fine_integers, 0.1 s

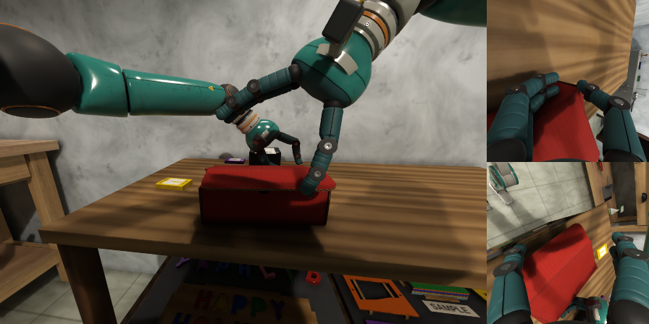R 416 -12 160, -3 63 -77, 36 73 58, 126, tips 0 -75 146, 12 74 147, -12 74 147. L 635 -97 73, 10 -71 -70, -20 -70 68, 26, tips 0 22 146, 12 -21 146, -12 -21 146. Base. Head 3 14. Camera 193 5 194, 97 6 -25, 6 -100 0
41604,-1223,16008,-5027,-27810,-9872,12610,0,-7491,14559,1151,7397,14696,-1151,7427,14652,63545,-9656,7337,23456,-1919,2170,2646,0,2227,14551,1151,-2148,14605,-1152,-2110,14645,0,0,0,584,2528

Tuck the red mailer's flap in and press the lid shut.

41711,-1423,14803,-4754,-27938,-9773,12610,0,-7495,14554,1151,7388,14702,-1151,7417,14673,63755,-9139,7337,23524,-1305,2426,2624,0,2168,14545,1151,-2140,14604,-1152,-2117,14640,15,4,1,579,2530
